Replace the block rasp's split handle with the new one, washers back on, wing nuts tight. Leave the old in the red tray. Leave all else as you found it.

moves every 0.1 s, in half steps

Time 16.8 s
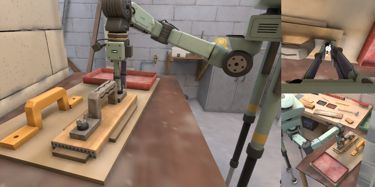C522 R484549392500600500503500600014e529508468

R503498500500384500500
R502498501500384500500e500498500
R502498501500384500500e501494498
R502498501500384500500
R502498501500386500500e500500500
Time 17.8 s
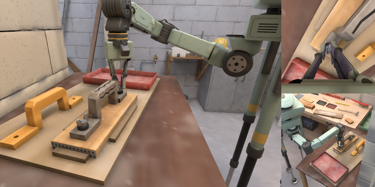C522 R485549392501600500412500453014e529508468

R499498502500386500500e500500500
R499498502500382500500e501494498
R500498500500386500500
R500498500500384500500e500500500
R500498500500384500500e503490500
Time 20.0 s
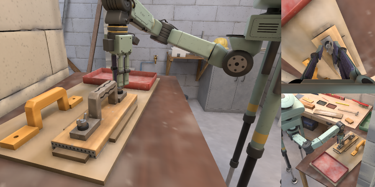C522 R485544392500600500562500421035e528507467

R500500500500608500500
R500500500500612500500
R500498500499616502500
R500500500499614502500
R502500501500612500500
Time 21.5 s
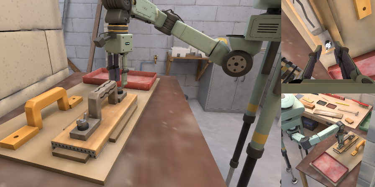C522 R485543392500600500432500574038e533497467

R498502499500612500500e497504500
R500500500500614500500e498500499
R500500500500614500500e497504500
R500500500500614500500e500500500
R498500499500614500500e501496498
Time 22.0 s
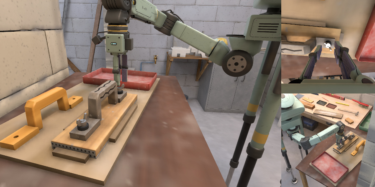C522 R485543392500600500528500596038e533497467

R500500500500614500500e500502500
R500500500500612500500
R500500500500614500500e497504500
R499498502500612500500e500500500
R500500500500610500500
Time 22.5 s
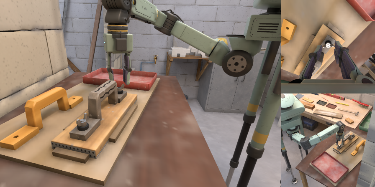C522 R484543392500600500597500526038e533497467

R500502500500606500500
R500506500500568500500
R499516502
R500524500
R500526500500500500500e494516505
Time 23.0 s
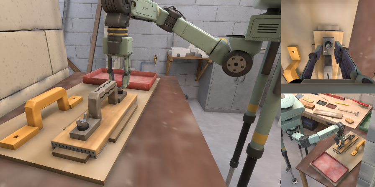C522 R484546392500600500597500476038e535493467

R500518500
hold
hold
hold
R500500500500454500462
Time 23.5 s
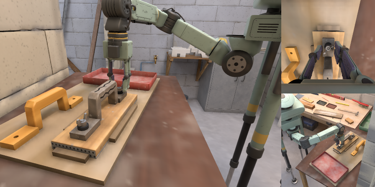C522 R484549392500600500598500478038e534495467

R500500500500406500500
R501500498500384500500
R500500500500386500500
R500500500500388500500
R498500496500384500500e486536502
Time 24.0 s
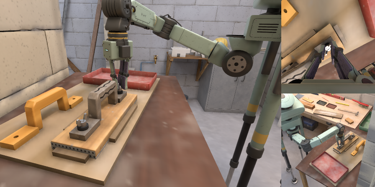C522 R484549392500600500569500572015e531502468

R501500498500386500500
R503500500500386500500
R503500500500384500500
R503500500500384500500e500500500
R502500501500382500500
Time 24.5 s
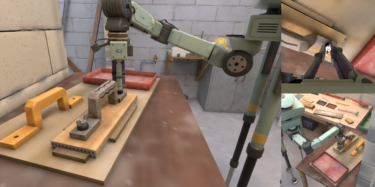C522 R484549392500600500472500596014e529508468

R502500501500384500500e498502499
R502500501502384501500e501494498
R502500501502386501500
R502500501500384500500e498504499
R502500501500384500500e503492500
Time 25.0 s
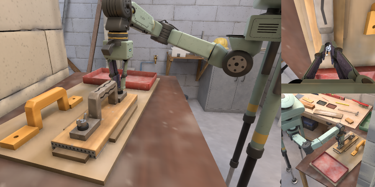C522 R485549392500600500403500524014e529508468

R502500501502386501500
R502500501500384500500e497506500
R500500503500384500500e502496501
R500500503500384500500
R499500502500386500500e497506498
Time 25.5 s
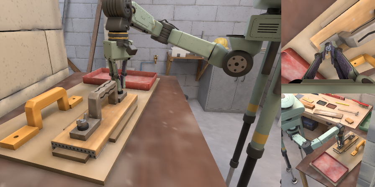C522 R485549392500600500430500428014e529508468

R499500502500384500500e501494498
R499500502500384500500
R499500502500386500500e499506502
R499500502500384500500e503494502
R499500502500384500500
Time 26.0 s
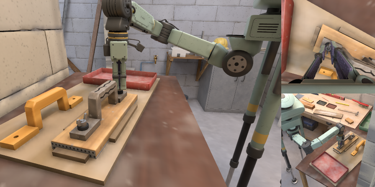C522 R485548392500600500527500404014e529508468

R500500500500384500500
R500500500500392500510
R500500500500424500506
R500500500500464500500
hold
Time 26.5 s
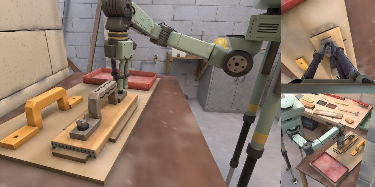C522 R485548392500600500581500441020e528511468

hold
hold
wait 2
R500480500500516500518
R500462500500538500500
R500468500500570500500
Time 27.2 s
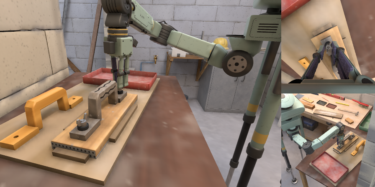C522 R485545392500600500572500431025e528509467

R500488500500596500500
R499500502500608500500
R500500500500612500500
R500500500500612500500e514466501
R500500500500612500500
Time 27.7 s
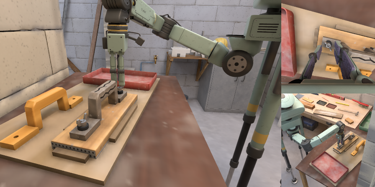C522 R485543392500600500496500400038e531501467

R500500500500614500500
R501500498499614502500e507484500
R500500500499614502500e503496502
R500500500500614500500e503496500
R500500500500614500500e500502500
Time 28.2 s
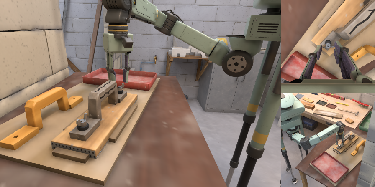C522 R485543392500600500408500461038e533497467

R501498498500614500500
R501500498500612500500e499504502
R500500500500612500500
R500502500500610500500e499504502
R500500500500614500500e499504502
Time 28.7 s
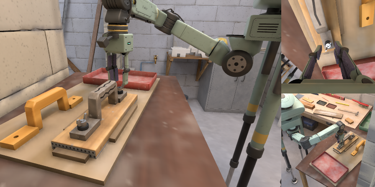C522 R485543392500600500419500558038e533496467

R500500500500612500500e502500501
R498500499500614500500e500502500
R500500500500612500500
R500500500500614500500e499504502
R499498502500614500500e498500499
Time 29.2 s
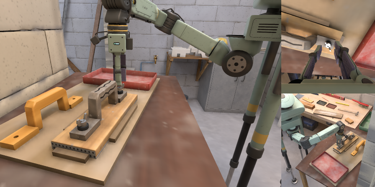C522 R485543392500600500507500600038e533496467

R498500499500614500500e497504500
R500500500500612500500e500500500
R500500500500614500500e503496500
R499500502500614500500e500502500
R499500502500614500500
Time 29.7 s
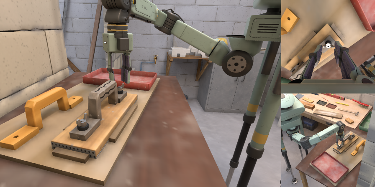C522 R484543392500600500584500554038e533496467

R500502500500614500500e510480497
R500500500500608500500
R500506500500568500500
R500516500
R500524500500504500500
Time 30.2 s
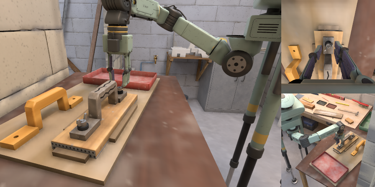C522 R484545392500600500597500476038e535492467

R500526500
R500518500
hold
hold
hold
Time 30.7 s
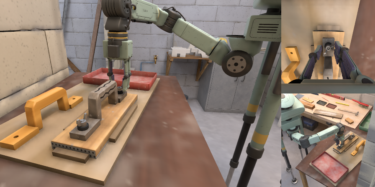C522 R484548392500600500597500475038e535494467

R500500500500452500462
R500500500500406500500
R500500500500388500500
R500500500500388500500e482538504
R500502497500386500500
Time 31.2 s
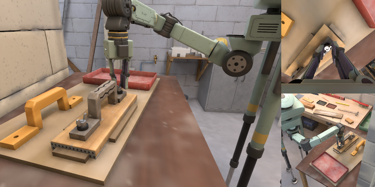C522 R484548392500600500583500556020e532500468

R501502496500386500500
R503500500500384500500
R503500500500386500500
R503500500500384500500
R503500500501384498500e496514499
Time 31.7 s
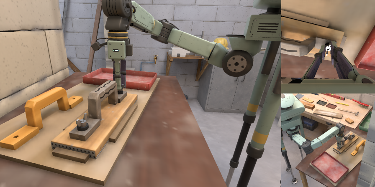C522 R484548392500600499504501600014e529507468

R503500500501384498500e500500497
R503500502502386501500
R503500502502384501500e503494502
R503500502501386498500
R500500503503384500500e498504499
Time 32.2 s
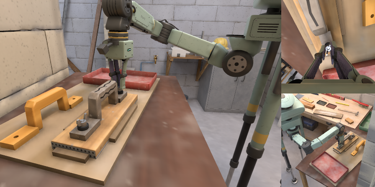C522 R485548392500600499410500544014e529508468

R500500503502384501500e503492500
R500500503500382500500
R500500503502384501500e499504502
R500500503502386501500e503490500
R499500502500384500500
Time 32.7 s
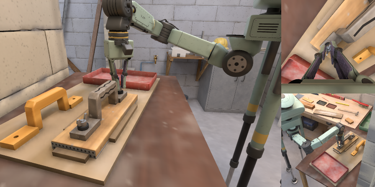C522 R485548392500600500412500453014e529507468

R498500503500386500500
R498500503500384500500e501494498
R499500502500386500500
R499500502502386501500e500504503
R497500500500386500500e503492500
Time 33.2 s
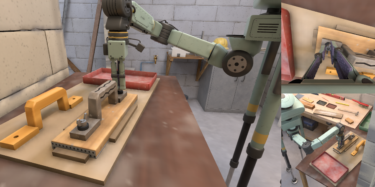C522 R485548392500600500506500400014e529509468

R497500500500384500500
R497500500500384500500
R498500499500390500510
R500500500499426502506
R500500500500466500500
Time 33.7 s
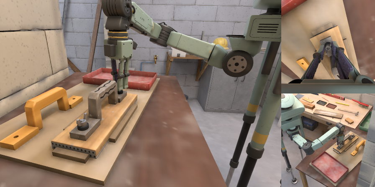C522 R485548392500600500579500439020e528511468

R500500500500490500500
hold
hold
hold
hold
R500480500500516500518
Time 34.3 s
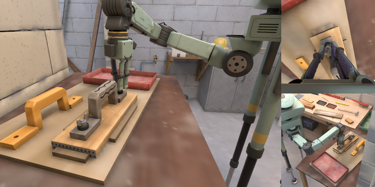C522 R485548392500600500580500440020e528511468

R500464500500538500500
R500470500500570500500e509462495
R500488500500596500500
R499500502500608500500
R502500501500612500500
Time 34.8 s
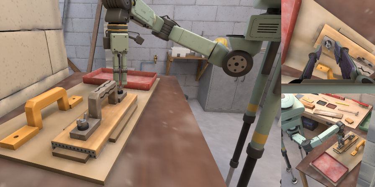C522 R484543392500600500517500401038e530503467

R502500501500616500500
R501500498500612500500
R500500500500612500500
R500500500500614500500e508480499
R500500500500614500500e504492501
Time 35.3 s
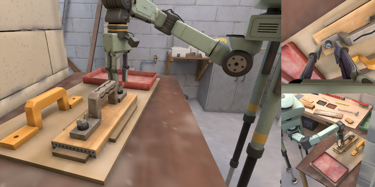C522 R485543392500600501424501435038e533496467

R500500500499612502500e499506502
R500500500499614502500e499506502
R500500500500612500500e502498501
R501500498500614500500e498500499
R501500498500612500500
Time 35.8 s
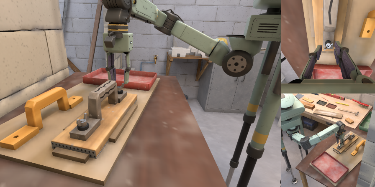C522 R485543392500600500402500522038e533497467

R500500500500612500500e499504502
R500498500500614500500
R498500499500614500500e499504502
R498500499500614500500e499506502
R500502500500614500500e502500501
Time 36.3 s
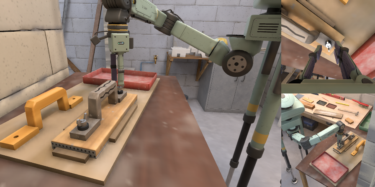C522 R485543392500600500478500598038e533497467

R500500500500612500500e500500500
R500498500500610500500
R498500499500612500500e499504502
R499500502500614500500e500502500
R500502500500614500500e499504502
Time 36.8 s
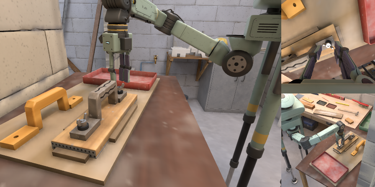C522 R484543392500600500572500570038e533496467

R499500502500614500500e500498500
R500500500500612500500
R499500502500614500500e512474497
R500500500500604500500e503496500
R500506500500570500500
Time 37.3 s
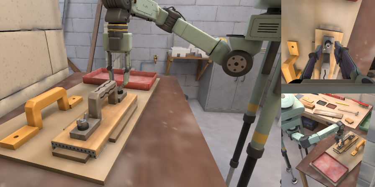C522 R485543392500600500598500480038e534494467

R500516500e493516502
R500524500500504500500
R500528500
R500518500
hold
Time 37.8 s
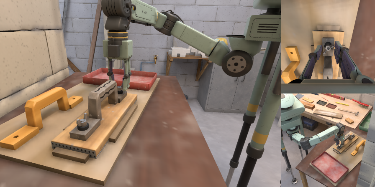C522 R484548392500600500597500476038e533497468

R500500500
hold
R500500500500494500462
R500500500500456500500
R500500500500416500500
R500500500500398500500
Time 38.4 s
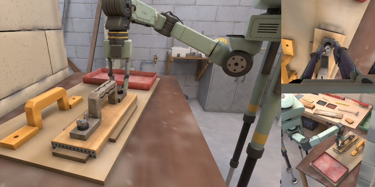C522 R485548392500600500600500506030e532499468

R498500499500394500500
R498500496500392500500e486532499
R501500498500392500500
R501500498500392500500
R501500498500392500500
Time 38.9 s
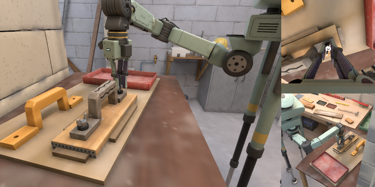C522 R484548392500600500551500586014e529506468

R503500500500392500500e500502500
R503500500500390500500
R503500500500392500500
R503500500500390500500e501494498
R502500501500394500500
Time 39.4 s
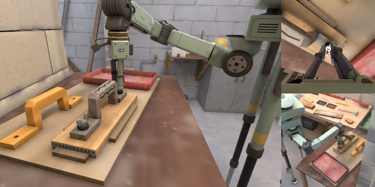C522 R484548392500600500458500591014e529508468

R502500501500392500500
R502500501500392500500e500498500
R502500501500392500500e504486501
R502500501502390501500
R500500500500392500500e500500500
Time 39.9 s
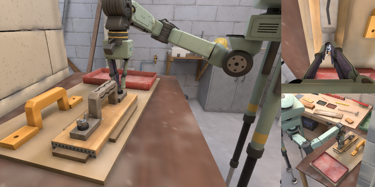C522 R485548392500600500401500516014e529507468

R500500500500392500500e501494498
R500498500500398500500
R500496500500434500500
R499496502
hold
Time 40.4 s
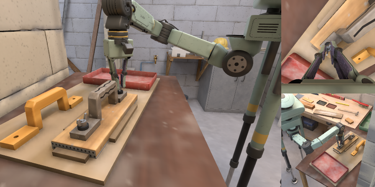C522 R485547392500600500414500450014e529508468

R500498500
hold
hold
R500494500
R502488501
R507476500500498500500
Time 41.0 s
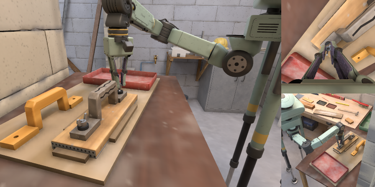C522 R485546392500600500413500450014e529507468

R517470501500496500500
R541476499500494500500
R568494497500490500500
R591518497500486500500
R602540498501486498500
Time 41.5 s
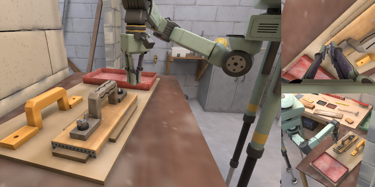C522 R501544392499600500418499443014e532505472

R604556496500486497500
R601566497500486497500
R580566498500488497500
R558562499500490497500
R534550498
